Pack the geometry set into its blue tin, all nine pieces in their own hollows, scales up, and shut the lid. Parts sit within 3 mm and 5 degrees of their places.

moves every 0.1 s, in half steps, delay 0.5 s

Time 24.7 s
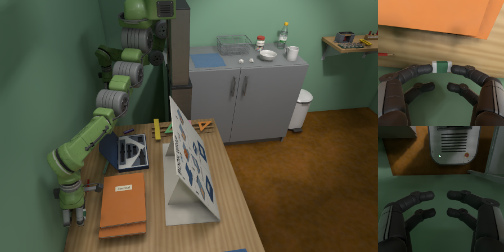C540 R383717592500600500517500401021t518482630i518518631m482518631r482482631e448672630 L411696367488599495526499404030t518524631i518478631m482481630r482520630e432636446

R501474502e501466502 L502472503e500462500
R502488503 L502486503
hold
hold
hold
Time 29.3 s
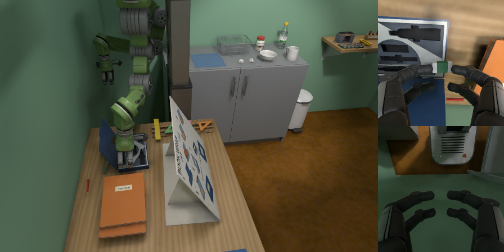C540 R383703593500600500517500401021t518482630i518518631m482518631r482482631e448659630 L437702432489599495522498403030t518524631i518478631m482480630r482521630e446658510

L479498501 B499499510
L478498502501504502500 B499499511
L474500500501506502500 B498498512
L471498502498506501500 B498498513
L469498503498506501500 B498498515
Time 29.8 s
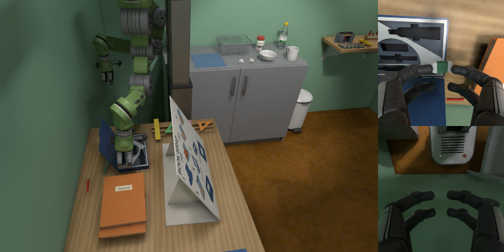C540 R383703591500600500519500402021t518482630i518518631m482518631r482482631e447659630 L437702432489599495522498402030t518524631i518478631m482480630r482521630e447658510

L466498503500506500500 B498498516
L463498502500506500500 B497498517
L461500502500506500500 B497498518
L460500500500508500500 B497498519
L458498501501508502500 B498498520
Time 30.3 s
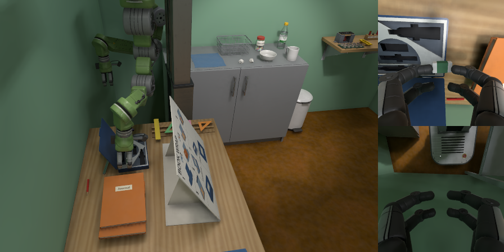C540 R383703589500600500523500403021t518482630i518518631m482518631r482482631e445659630 L437702432488599495522498402030t518524631i518478631m482480630r482521630e450658510

L454498503499508503500 B498498521
R498500501 L452498503498508501500 B497497522
L452498503500510500500 B497497523
L452498503500510500500 B497497523
L450498504498510501500 B497497524
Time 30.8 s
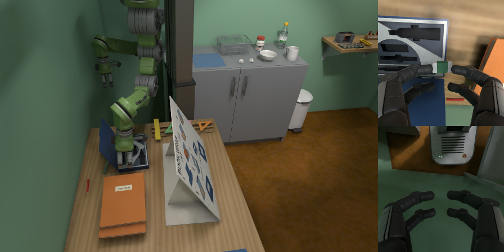C540 R384703585500600500530500405021t518482630i518518631m482518631r482482631e443659631 L437702432489599496522498402030t518524631i518478631m482480630r482521630e453658509

L447500503498510501500 B496497524
L447498503501510502500 B497497525
L447498503501510502500 B497497525
L446498501500510500500 B497497525
L444498502498510501500 B496497525
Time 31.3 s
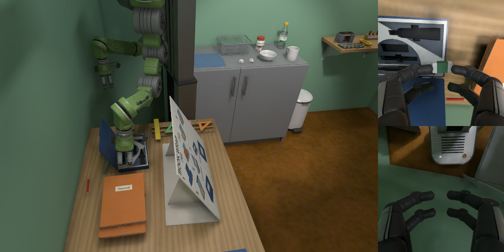C540 R384703581500600500538500407021t518482630i518518631m482518631r482482631e439659631 L437702432489599495522498402030t518524631i518478631m482480630r482521630e458658509

L447498503498510501500 B496497525
L447498503500510500500 B497497526
L447498503500510500500 B497497525
L446498501501510502500 B497497525
L446500501501508502500 B496497525
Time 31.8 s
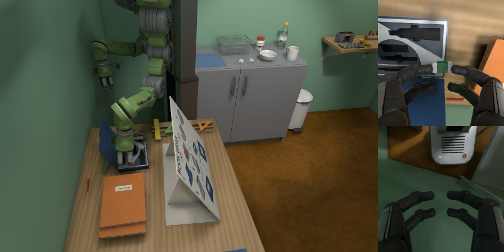C540 R385703576500600500546500411021t518482630i518518631m482518631r482482631e435659631 L437702432488599495522498402030t518524631i518478631m482480630r482521630e462658508

L449498502498508501500 B497497525
L450498504498510501500 B497498524
L450496504498510501500 B497498523
L452498503500510500500 B497497522
L454498503501508502500 B497497522
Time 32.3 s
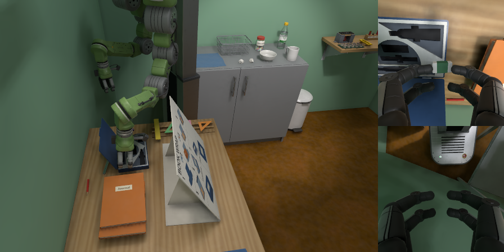C540 R386703571500600500554500416021t518482630i518518631m482518631r482482631e432659630 L438702432488599496523499403030t518524631i518478631m482480630r482521630e466657507

L454498503501508502500 B497497521
L456498502498508501500 B497498520
L461498502498508501500 B497498519
L463498502500508500500 B498498519
L463498502500506500500 B498498518
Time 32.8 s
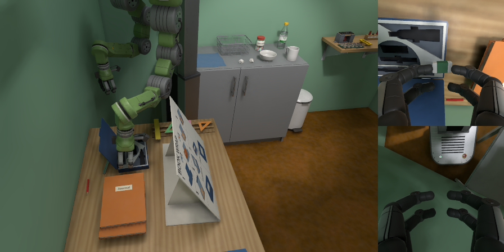C540 R388703566500600500561500421021t518482630i518518631m482518631r482482631e428659630 L438702432488599496523498403030t518524631i518478631m482480630r482521630e468657506

L466498503500506500500 B498498516
L468498502498506501500 B498498514
L473498503498506501500 B498498513
L473498503 B498499513
L478498502500504500500 B498499511
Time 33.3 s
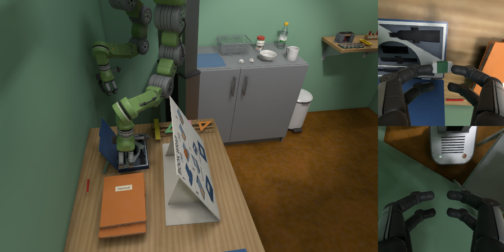C540 R390703563500600500567500426021t518482630i518518631m482518631r482482631e425659629 L438702432489599495523498403030t518524631i518478631m482480630r482521630e471656506

L482498502 B499499510
L484498501501504502500 B499499508
L484498501 B499499507
L488498503500502500500 B499499505
L493498504 B500499504
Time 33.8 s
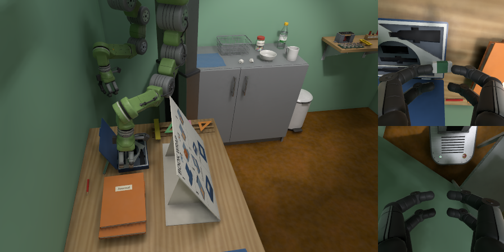C540 R391703561500600500570500429021t518482630i518518631m482518631r482482631e424659628 L438702432488599495523498403030t518524631i518478631m482480630r482521630e472655506

hold
L496498500500502500500
L491500501 B500500501
L488500500500502500500
L489498502 B500500503
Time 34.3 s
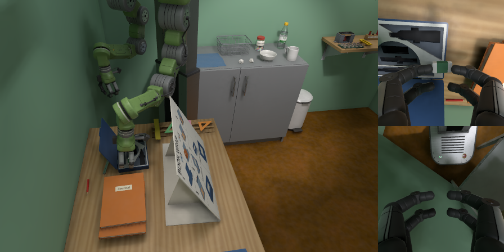C540 R392703560500600500572500431021t518482630i518518631m482518631r482482631e423659628 L438702432488599495523498403030t518524631i518478631m482480630r482521630e472655506

L492496503498502501500 B500500504
L493498504 B500500505
L489498505500502500500 B500500506
L486498504500504500500 B501499507
L486498504500504500500 B501499508
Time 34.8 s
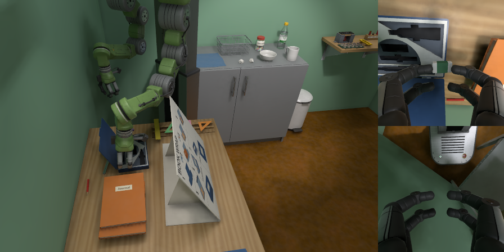C540 R392703559500600500572500431021t518482630i518518631m482518631r482482631e422659628 L437702432488599496522498403030t518524631i518478631m482480630r482521630e472655505

L484500505500504500500 B501499508
L480498506500504500500 B501500509
L478498507500504500500 B501499511
L478498507500504500500 B501499512
L478498507500506500500 B501499513
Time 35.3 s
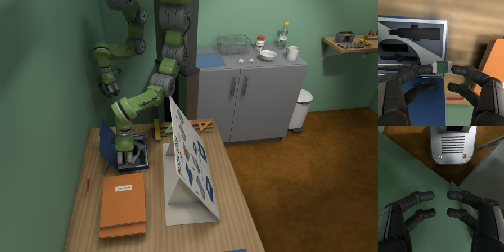C540 R393703558500600500574500433021t518482630i518518631m482518631r482482631e421659627 L437702432488599496522498402030t518524631i518478631m482480630r482521630e472654505

L474498507498506501500 B501499514
L472498508500506500500 B501499515
L472498508500506500500 B501499515
L469498508500506500500 B501499516
L467498507500506500500 B501498517
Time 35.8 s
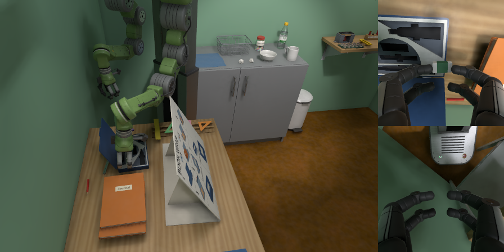C540 R393703555500600500577500436021t518482630i518518631m482518631r482482631e419659625 L437702432488599496522498402030t518524631i518478631m482480630r482521630e473654505

L465498508498508501500 B502498518
L464498511498508501500 B502498518
L462498510500508500500 B502499519
L460498509500508500500 B502499520
L460498509501508502500 B502499521
